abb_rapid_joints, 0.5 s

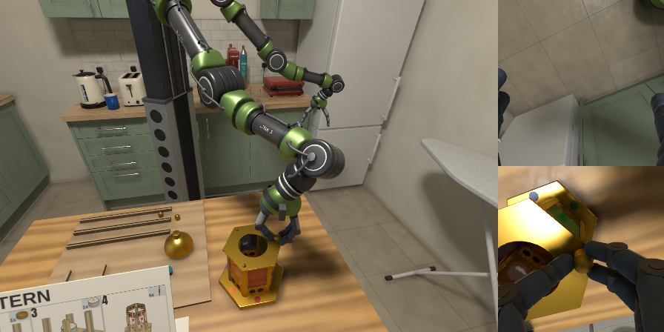R joints 31 43 42 -31 -111 -52, 547 -565 1020, 0 0 -100, 96 28 0, 9, tips 0 -14 145, 12 12 146, -12 12 145. L joints 18 37 41 -13 -116 -19, 568 399 953, 0 0 -100, -100 0 0, 126, tips 0 75 145, 12 -74 147, -12 -74 147. Torso joints 821. Base. Camera 601 -964 1484, -26 80 -54, 95 31 1
T_ROB_R: MoveAbsJ [31.4,43.2,41.5,-30.5,-110.9,-51.8], vmax, fine, tool0;
T_ROB_R: g_MoveTo 9.1;
T_ROB_R: Set_thumb [0.0,-14.4,144.6];
T_ROB_R: Set_index [11.5,11.7,145.7];
T_ROB_R: Set_middle [-11.5,11.8,145.4];
T_ROB_L: MoveAbsJ [17.8,37.2,40.6,-12.7,-115.7,-19.4], vmax, fine, tool0;
T_ROB_L: g_MoveTo 126.1;
T_ROB_L: Set_thumb [0.0,75.2,145.4];
T_ROB_L: Set_index [11.5,-74.1,146.5];
T_ROB_L: Set_middle [-11.5,-74.1,146.5];
Set_torso [820.9];
Set_base [0.0,0.0,0.0];

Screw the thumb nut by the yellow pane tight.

T_ROB_R: MoveAbsJ [29.8,30.6,63.7,-39.4,-89.6,-96.9], vmax, fine, tool0;
T_ROB_R: g_MoveTo 17.1;
T_ROB_R: Set_thumb [0.0,-18.3,144.8];
T_ROB_R: Set_index [11.5,15.3,145.8];
T_ROB_R: Set_middle [-11.5,15.2,145.5];
T_ROB_L: MoveAbsJ [17.8,37.1,40.8,-12.7,-115.8,-19.4], vmax, fine, tool0;
Set_base [0.0,-0.1,0.0];
